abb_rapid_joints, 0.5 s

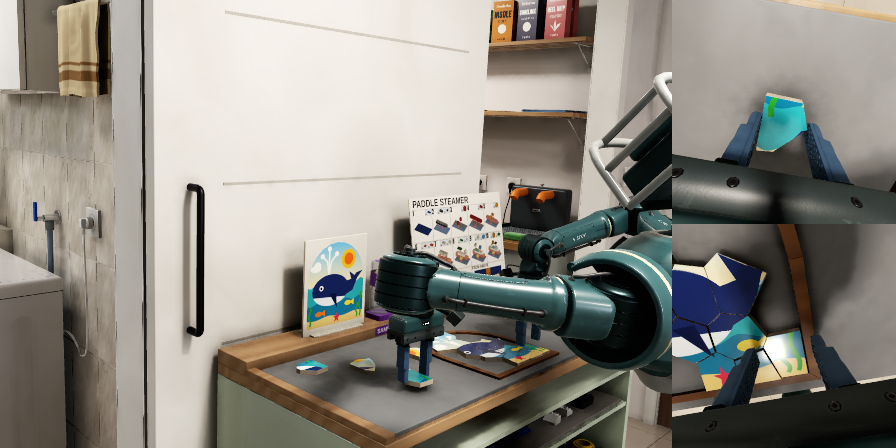R joints 110 47 -114 119 -82 75 70, 387 -175 42, 0 1 -100, -2 -100 -1, 57. L joints 101 50 -104 111 -86 82 -126, 427 204 39, 0 0 -100, 12 99 0, 48. Torso joints 299. Base. Camera -336 1215 520, 69 -71 -15, -71 -70 4
T_ROB_R: MoveAbsJ [109.5,46.6,-113.6,119.5,-82.4,75.4,70.3], vmax, fine, tool0;
T_ROB_R: g_MoveTo 57.5;
T_ROB_L: MoveAbsJ [100.6,49.6,-104.4,111.4,-86.0,81.7,-126.0], vmax, fine, tool0;
T_ROB_L: g_MoveTo 47.9;
Set_torso [298.8];
Set_base [0.0,0.0,0.0];

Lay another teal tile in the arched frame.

T_ROB_R: MoveAbsJ [112.6,57.0,-114.5,112.8,-80.8,80.6,48.5], vmax, fine, tool0;
T_ROB_R: g_MoveTo 63.7;
T_ROB_L: MoveAbsJ [101.3,33.9,-100.6,106.9,-82.4,83.3,-113.6], vmax, fine, tool0;
T_ROB_L: g_MoveTo 43.9;
Set_base [0.0,-0.2,0.0];
